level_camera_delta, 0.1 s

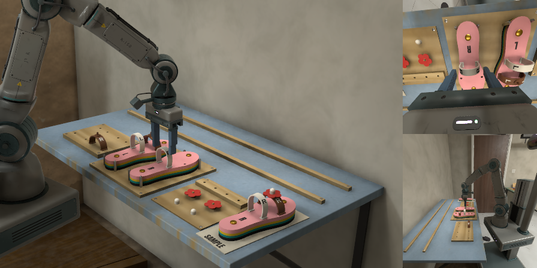R -89 621 1478, 1 100 1, -66 0 75, 64. Base. Camera 719, 1 37 93, 100 -3 0

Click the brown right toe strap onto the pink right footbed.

R470481525500500500519 B500500500
